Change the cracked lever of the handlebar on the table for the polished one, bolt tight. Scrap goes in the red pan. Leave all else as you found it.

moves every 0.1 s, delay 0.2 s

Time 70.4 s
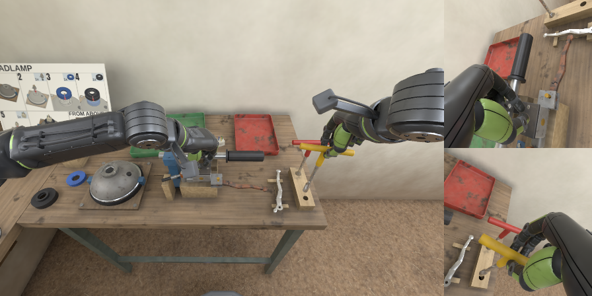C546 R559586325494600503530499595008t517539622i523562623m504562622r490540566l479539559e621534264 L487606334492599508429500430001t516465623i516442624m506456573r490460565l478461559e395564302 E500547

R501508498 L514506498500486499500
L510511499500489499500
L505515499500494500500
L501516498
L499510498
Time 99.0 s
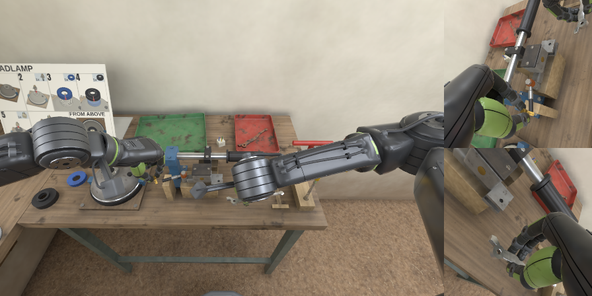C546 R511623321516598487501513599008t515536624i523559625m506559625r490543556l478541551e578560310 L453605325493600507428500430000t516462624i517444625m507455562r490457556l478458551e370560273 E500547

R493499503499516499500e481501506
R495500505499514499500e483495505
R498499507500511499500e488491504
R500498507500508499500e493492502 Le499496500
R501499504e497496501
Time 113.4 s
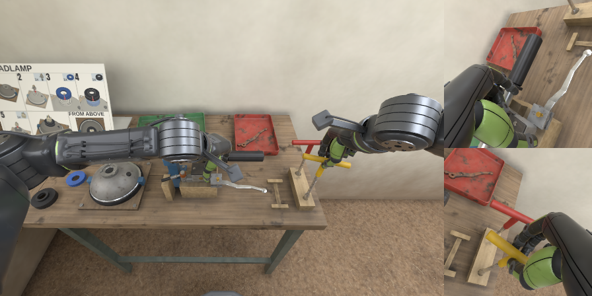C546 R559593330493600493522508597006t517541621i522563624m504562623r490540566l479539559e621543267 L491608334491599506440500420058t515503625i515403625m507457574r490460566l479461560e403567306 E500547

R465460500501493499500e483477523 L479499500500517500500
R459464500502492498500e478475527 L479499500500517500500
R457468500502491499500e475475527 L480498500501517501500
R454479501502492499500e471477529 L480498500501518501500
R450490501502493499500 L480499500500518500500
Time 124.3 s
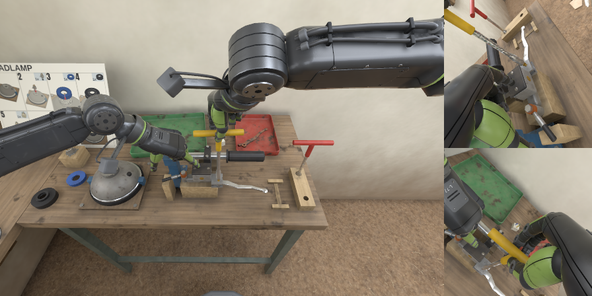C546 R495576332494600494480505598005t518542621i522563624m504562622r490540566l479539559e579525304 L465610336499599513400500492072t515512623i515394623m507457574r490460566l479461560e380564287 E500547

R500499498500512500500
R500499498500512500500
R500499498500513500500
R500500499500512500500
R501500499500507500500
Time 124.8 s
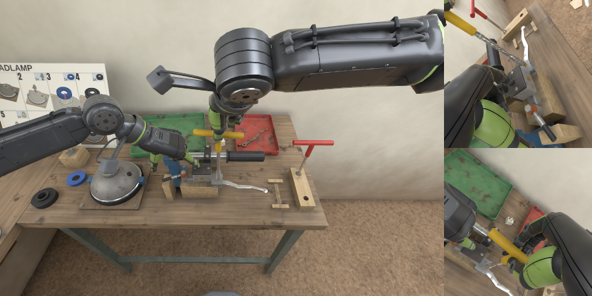C546 R494576332493600495501506600005t518542621i522563624m504561622r490540566l479539559e574523305 L465610336499599513400500492072t515512623i515394623m507457574r490460566l479461560e380564287 E500547

R501501499
hold
hold
hold
hold
hold
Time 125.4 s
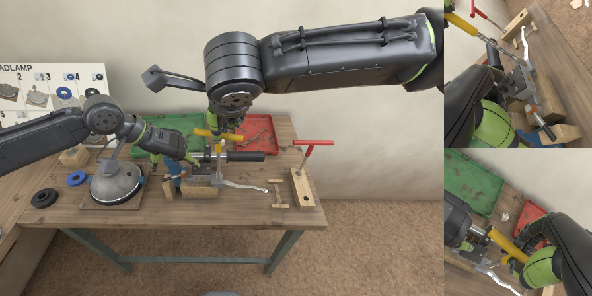C546 R494577332493600495507506600005t518543621i522563624m504561622r490540566l479539559e572523306 L465610336499599513400500492072t515512623i515394623m507457574r490460566l479461560e380564287 E500547

R501500499
R501501499
R501502498
R501501498e499498499
R501500499
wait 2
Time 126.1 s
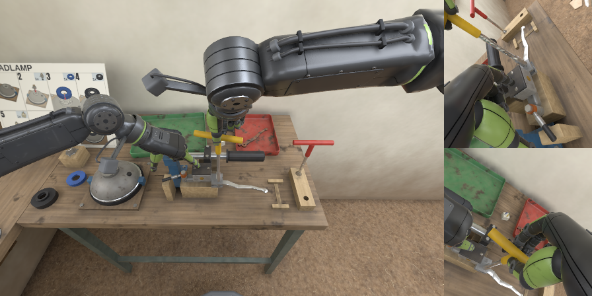C546 R494578332493600495507506600005t518543621i522563624m504561622r490540566l479539559e572522305 L465610336499599513400500492072t515512623i515394623m507457574r490460566l479461560e380564287 E500547

hold
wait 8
R501499499500511500500
R500499498500524500500
R498499498501534499500
R497498499501539499500e462491503
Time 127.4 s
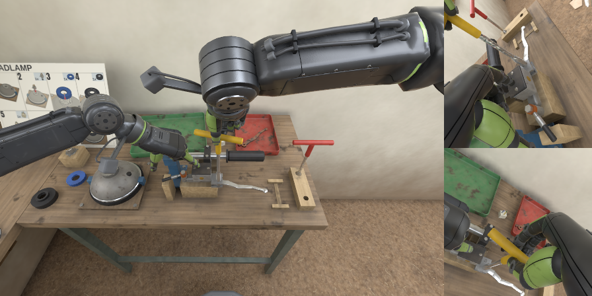C546 R494578332492600496523506597005t518543621i522563624m504562622r490540566l479539559e568522306 L465610336499599513400500492072t515512623i515394623m507457574r490460566l479461560e380564287 E500547

R498498499501535500500
R500498499500526500500e476492499
R501499499500514500500
hold
hold
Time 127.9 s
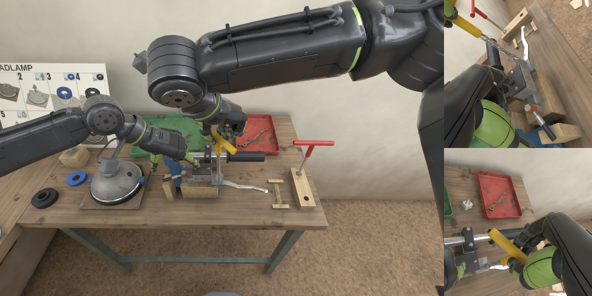C546 R493579332491600501570505572005t518543621i522563624m504562622r490540566l479539559e554518307 L465611336499599513400500492072t515512623i515394623m507457574r490460566l479461560e380564287 E500547

hold
hold
hold
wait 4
R502497502503500492500t501510496i499494498m500495498e485491495 L501501499
R502496505507500485500t500504498i500497499m500498499 L500503500
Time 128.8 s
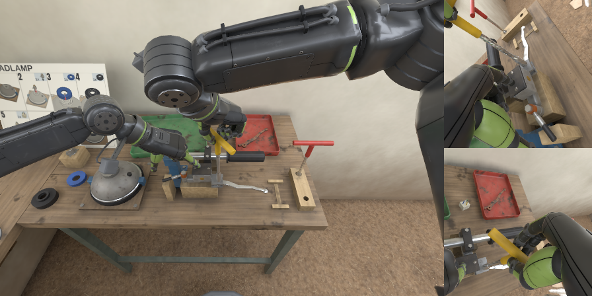C546 R493579332492600501569504572005t518543621i522563624m504562622r490540566l479539559e554518307 L465611336499599513400500492072t515512623i515394623m507457574r490460566l479461560e380564287 E500547

R499495502511500484500t500499500i500501500m500501500 L499504500
R496495498513500485500t500497500i500502500m500503500e469503499 L500504500
R495495496514500485500t500496500i500504500m500504500e470509501 L502504499
R495496497514500487500t499479502i500515500m500516501e470504497 L503504499
R495497500509500492500t498469503i501522501m501521502 L503504499
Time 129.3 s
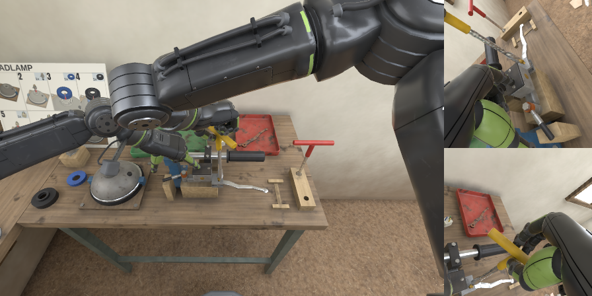C546 R492576334521595522566469569014t518538621i522568625m503566623r490540566l479539559e539516305 L465613336499599514400501492072t515512623i514394623m507457574r490460566l479461560e380565287 E500547

R494498504503499497500t498476503i501513501m502514502 L503504499
R494499509500494499500i501504500e499504502 Li501501501
R493499513500487500500t499497500m502501500e508508506 Li502501501
R494498517500484501500e515510508
R497498521500483501500t500499500e520511509
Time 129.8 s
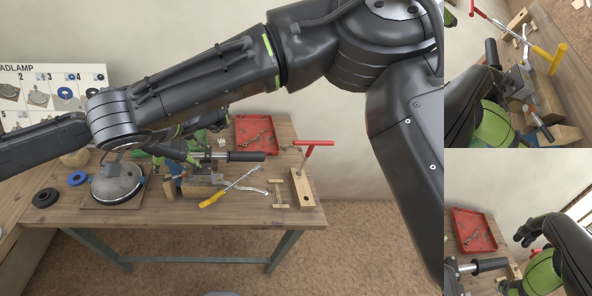C546 R489576338524593529557462573059t515510625i523584625m506584625r490540566l479539559e535518305 L466613337500599514400502492072t515512623i514394623m507457574r490460566l479461560e381566287 E500547

R503498524500483501500t500499500e527511509 Li502501500
R511498524500484501500e533506506
R521498521500484500500 Li502501501
R528498516501483500500
R531498504501483501500 Li502502501
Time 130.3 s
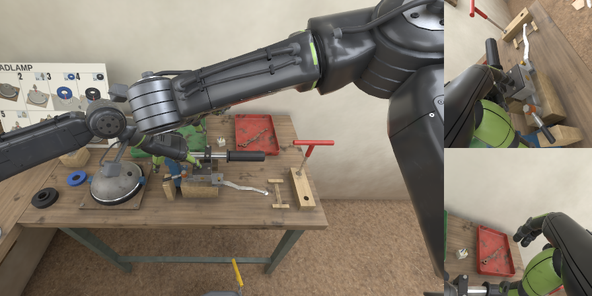C546 R492575350514593534533463587060t515509625i523584625m506584625r490540566l479539559e551521309 L466613336501599514400502492072t515512623i515394623m507457574r490460566l479461560e381565287 E500547

R530499491500483501500
R523499479500484500500 Li503502500
R514499472500484500500
R502499467500484500500 Li503503501
R491499467499484500500 Li502505502
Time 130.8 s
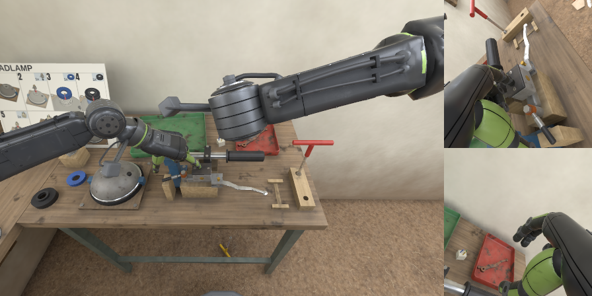C546 R503575345502593538505462592060t515509625i523584625m506584625r490540566l479539559e575521304 L465613337501599514400502492072t515512623i515394623m507457574r490460566l479461560e380565287 E500547

R479499471499484500500 Li502507503
R471500478500484500500 Li502509503
R465500490500484500500 Li503511503
R464500501499483500500 Li503512503
R468499513500483501500e495507505 Li503512503
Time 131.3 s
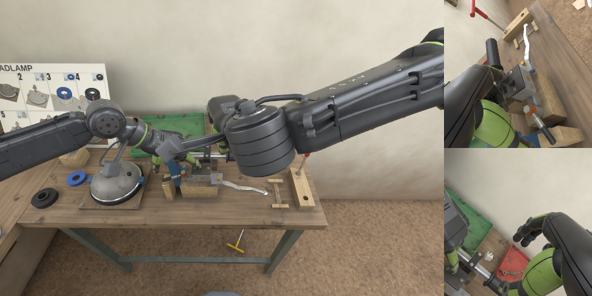C546 R489575333490593536474463589060t515509625i523584625m506584625r490540566l479539559e574522305 L466612337501599514400502491071t515512623i515396624m507457574r490460566l479461560e380565287 E500547

R475499522500484501500e502508503 Li502513503
R486499528500484501500e511509500 L499505498i502512503
R497500530500483501500
R511499528500483501500
R521500523500484500500
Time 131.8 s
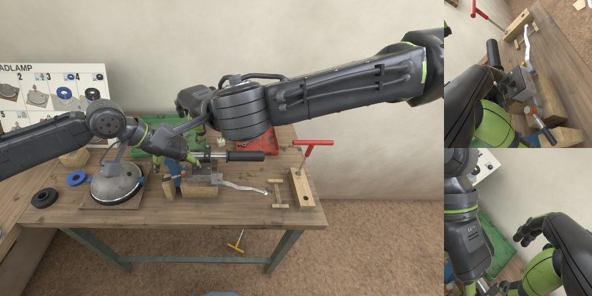C546 R479575344481593532450463578060t515509625i523584625m506584625r490540566l479539559e576526306 L466612337501599514400503492070t515512623i515397624m507457574r490460566l479461560e380565287 E500547

R529499513500484500500
R532498501500484501500
R530499487500484501500
R525499477500483501500e528489475
R515499469500484500500
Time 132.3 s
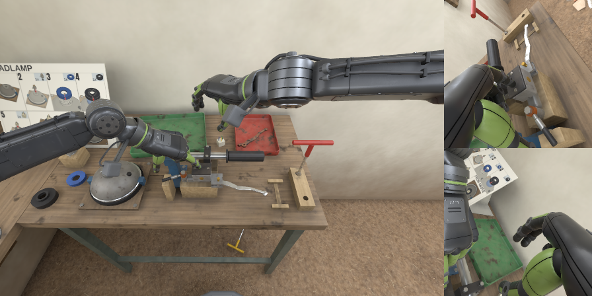C546 R492575347472593524429463560060t515509625i523584625m506584625r490540566l479539559e594527296 L466612337501599514400503492070t515512623i515397624m507457574r490460566l479461560e380565287 E500547

R505498464500484500500
R492500463499483500500
R481500468499484500500
R471501476499484499500
R466500486500483499500
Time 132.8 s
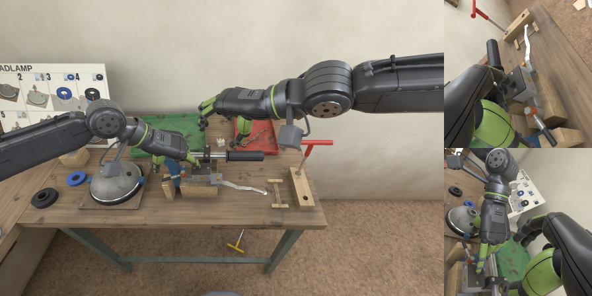C546 R492575330465592515415462536060t515509625i523584625m506584625r490540566l479539559e599523291 L466612337501599514400503491070t515512623i515398624m507457574r490460566l479461560e380565287 E500547

R466500499500483500500
R469500509500483500500
R478499516500484500500
R486499518500484501500
R495499516500483501500
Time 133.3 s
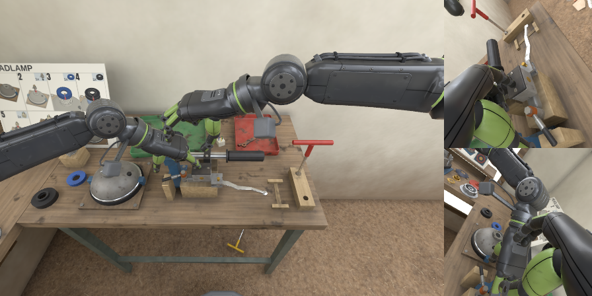C546 R476575330464593503407463508060t515509625i523584625m506584625r490540566l479539559e587539305 L466612337501599514400503492070t515512623i515397624m507457574r490460566l479461560e380565287 E500547

R500499512500484501500
R501499506501490501500
hold
hold
hold
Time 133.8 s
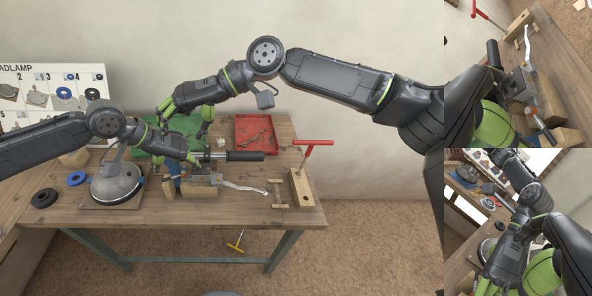C546 R475575335462593495408462488060t515509625i523584625m506584625r490540566l479539559e580549309 L466612336501599514400503492070t515512623i515397624m507457574r490460566l479461560e380565287 E500547

hold
hold
R500499500e499495500
Re499496500 Le501497502
Li502511503
hold
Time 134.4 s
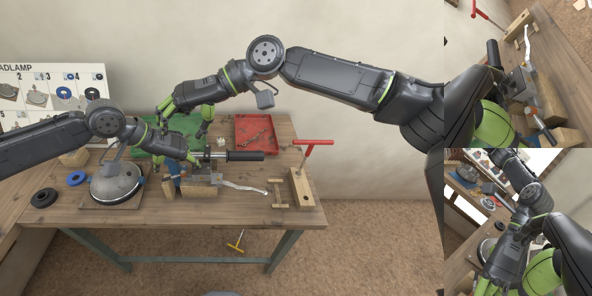C546 R475575336463593496408462489060t515509625i523584625m506584625r490540566l479539559e580548309 L466612336502599514400503492070t515512623i515397624m507457574r490460566l479461560e380565287 E500547

hold
R500500499
R502495499500499498500t500505500i500495500m500495500
R507485498501497495500
R517481497503492490500i500495500m500495500
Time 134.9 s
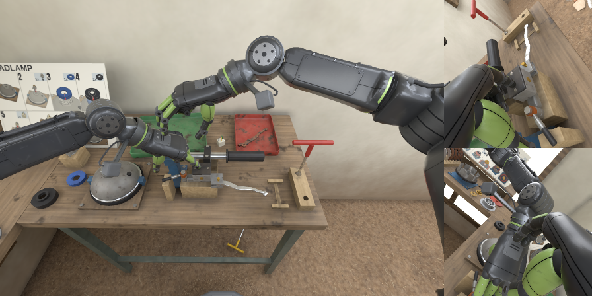C546 R475575335464593495408463488058t515510625i523583625m506583625r490540566l479539559e580548309 L466612336501599514400503492070t515512623i515398625m507457574r490460566l479461560e380565287 E500547

R532491495506485481500t500504500i500497500m500496500
R539504494507481476500t500507499i500497500e493478499
R533515495505484480500t500501500i500499500e495484499
R522518496503490486500t500507499i500496499m500496499e497494500
R511512498502497493500t500499500i501500500m500500501
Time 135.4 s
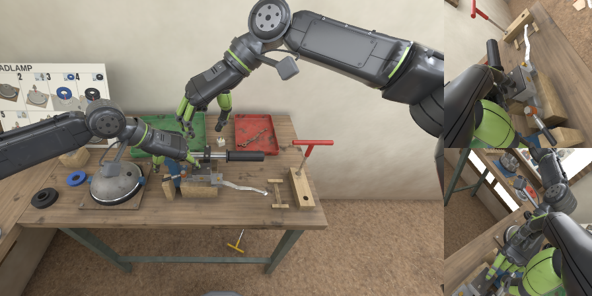C546 R491574333494600499407494463044t515518624i523577625m506577625r490540566l479539559e578538309 L466612337501599514400503492070t515512623i515398625m507457574r490460566l479461560e380565287 E500547

R503505499501502498500m500501500
R500502499500505500500
R500502499500505500500m500501500
R500502499500505500500
R500501499500512500500
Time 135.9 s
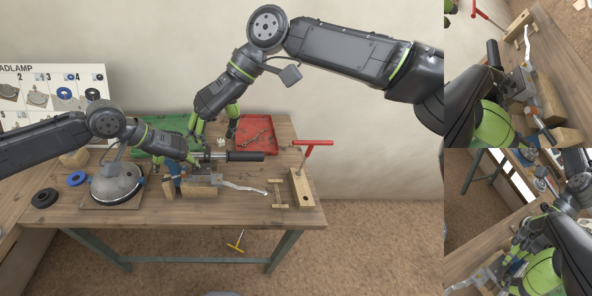C546 R493578333500600500406500465044t515518624i524577625m506577625r490540566l479539559e579538308 L466612337501599514400503492070t515512623i515398625m507457574r490460566l479461560e380565287 E500547

R500500500500530500500e517485489
R499499500501544500500e519467482
R499499499501545500500
R499499499500542501500e503459482
R499499500500540501500
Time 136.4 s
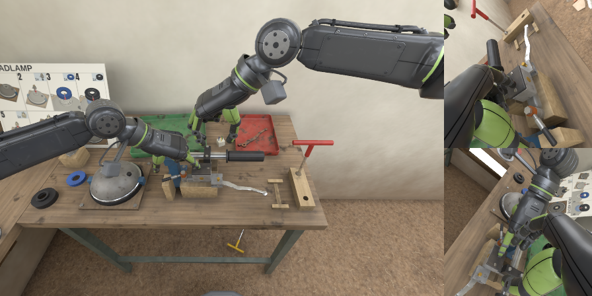C546 R493578333501600500402501521045t515517624i524577625m506577625r490540566l479539559e585527302 L466612337501599514400503492070t515512623i515398625m507457574r490460566l479461560e379565287 E500547

R499498500501539500500
R499499500500538500500
R499499500500540500500
R500499501500544500500e463469490
R500499501501547500500
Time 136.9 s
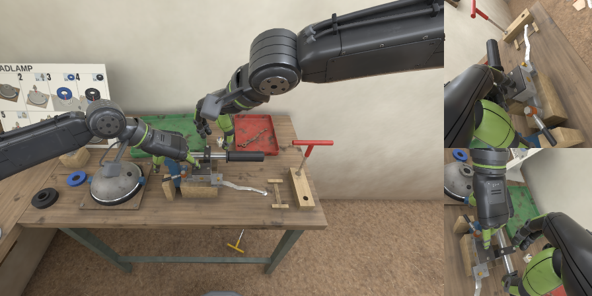C546 R492578334500600500440500580045t515517624i524577625m506577625r490540566l479539559e577507295 L466612337501599514400503492070t515512623i515398625m507457574r490460566l479461560e380565287 E500547

R500499501501551500500e453483498
R500499502500554500500e453497508
R500499502500556500500
R501500501500556500500
R500499500500556500500e458517512
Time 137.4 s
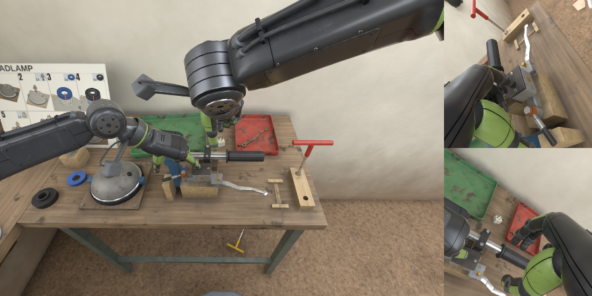C546 R493578335499600500530500595045t515517624i524577625m506577625r490540566l479539559e553500295 L466613337501599514400503492070t515512623i515398625m507457574r490460566l479461560e380565287 E500547

R501499499500555500500e471536525
R502500498499550500500e481545529
R502501498499543500500e486543524
R502501498499525500500
hold
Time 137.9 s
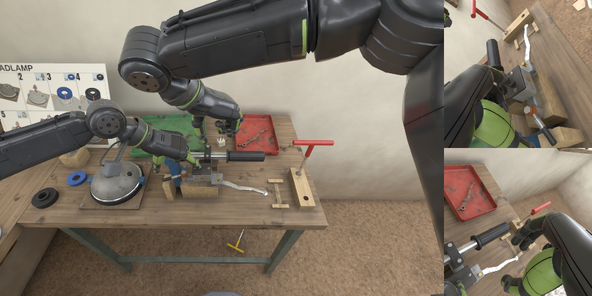C546 R493578335500600501595500532045t515517624i524577625m506577625r490540566l479539559e539515305 L466612337502599514400503492070t515512623i516398625m507457574r490460566l479461560e380565287 E500547

R501499498499501500500
hold
hold
hold
hold
hold
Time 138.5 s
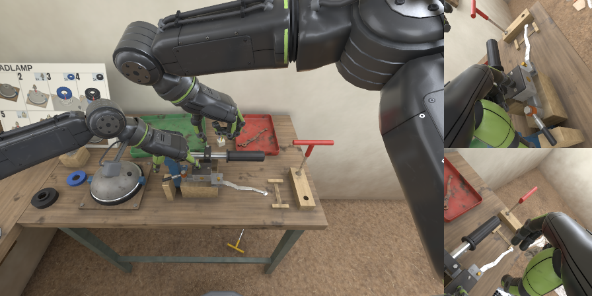C546 R493578335500600500597500525045t515517624i524577625m506577625r490540566l479539559e538517306 L466612337501599514400503492070t515512623i515398625m507457574r490460566l479461560e380565287 E500547

R500497499500485500500e511508506
R500495499499468500500
R500492499499454501500e529484495
R500490498500446501500e537478490 Li501511502
R500489497500442500500e546489493
R500490497500442500500e552502496
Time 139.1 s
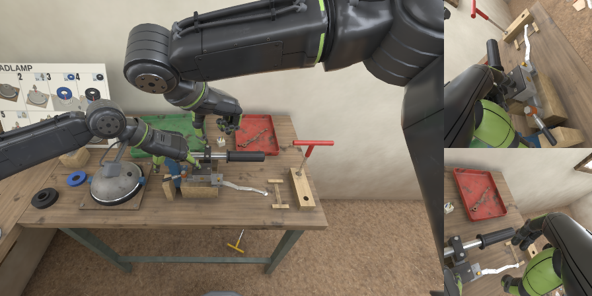C546 R493576335500600500564500577045t515517624i524577625m506577625r490540566l479539559e550513305 L466612336502599514400503492070t515512623i515398625m507457574r490460566l479461560e380565287 E500547

R500493497499442501500e555511497
R500496497499442501500e554519497
R501498497500444501500e549525497
R502499497500447501500 Li502510503
R502499498499451501500
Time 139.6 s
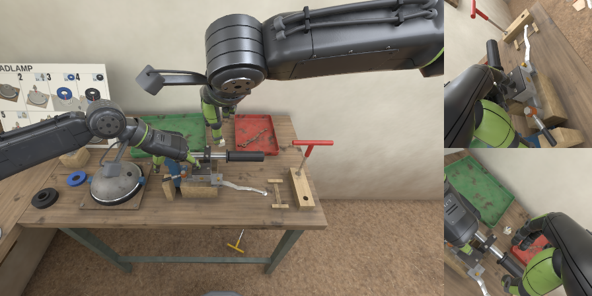C546 R492573334501600500463500593045t515517624i524577625m506577625r490540566l479539559e577520303 L466612337502599514400503492070t515512623i515398625m507457574r490460566l479461560e380565287 E500547

R501500499499453501500
R501500499499454501500
R501499499500454500500e498547513
R501499499500452500500e485556518
R502502500499449500500
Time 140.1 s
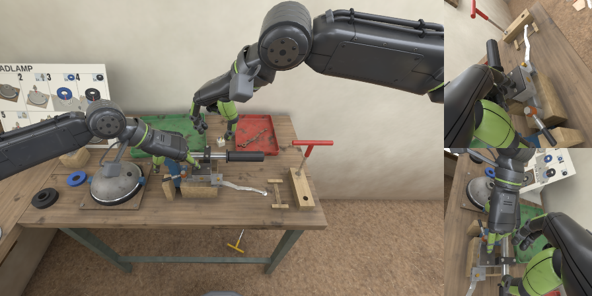C546 R493572333501600501402501522045t515517624i524577625m506577625r490540566l479539559e586538305 L466612337501599514400503492069t515512623i515399625m507457574r490460566l479461560e380565287 E500547

R502503500499446500500
R502506499500450500500 Li502509502
R501511499500457500500
R501512499500475500500 Li502508502
R501510499500496500500
